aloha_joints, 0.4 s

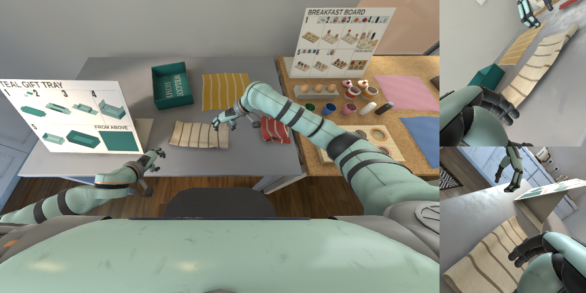R joints 46 32 -49 95 97 -77 -15, 424 -23 883, -1 3 -100, 1 100 3, 53, tips 12 7 104, 18 72 105, 3 72 105. L joints -9 67 -38 142 11 -60 78, 285 232 858, 17 -5 -98, -95 26 -18, 36, tips 13 -15 104, 18 -64 105, 3 -64 105. Torso joints 296. Base. Head 0 60. Camera 91 -4 1404, 43 0 -90, 0 -100 0
[-0.158, 1.169, -0.656, 2.477, 0.197, -1.044, 1.353, 0.44, 0.013, -0.015, 0.104, 0.018, -0.064, 0.105, 0.003, -0.064, 0.105, 0.810, 0.563, -0.848, 1.661, 1.687, -1.341, -0.254, 0.66, 0.012, 0.007, 0.104, 0.018, 0.072, 0.105, 0.003, 0.072, 0.105, 0.296, 0.000, 0.000, 0.000, 0.000, 1.052]

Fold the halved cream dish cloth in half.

[-0.160, 1.156, -0.662, 2.492, 0.193, -1.072, 1.353, 0.45, 0.013, -0.015, 0.104, 0.018, -0.064, 0.105, 0.003, -0.064, 0.105, 0.799, 0.579, -0.844, 1.686, 1.686, -1.339, -0.251, 0.66, 0.012, 0.007, 0.104, 0.018, 0.072, 0.105, 0.004, 0.072, 0.105, 0.296, 0.013, 0.020, 0.000, 0.000, 1.052]
